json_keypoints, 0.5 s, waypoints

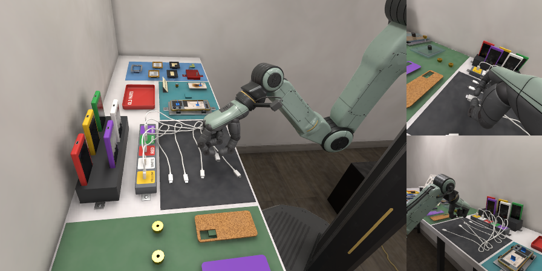R 350 383 68, -19 25 -95, 68 73 5, 0, tips 23 48 128, 24 74 130, 8 54 78, -14 51 69. Base. Camera 107 832 532, 44 -66 -61, -79 -61 9
{"arm": {"points": [373.7, 353.0, 182.4, 343.6, 375.3, 68.0, 357.2, 389.8, 69.0], "thumb": [22.6, 47.5, 128.4], "index": [23.8, 74.3, 130.0], "middle": [8.1, 53.8, 77.9], "ring": [-13.6, 51.1, 69.3]}, "base": [0.0, 0.0, 0.000]}

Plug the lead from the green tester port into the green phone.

{"arm": {"points": [425.3, 377.9, 274.4, 445.8, 397.4, 157.3, 451.3, 415.7, 163.1], "thumb": [23.6, 53.9, 124.9], "index": [25.0, 67.6, 127.2], "middle": [8.1, 54.1, 76.4], "ring": [-13.6, 51.3, 68.3]}, "base": [-0.2, 0.0, 0.000]}
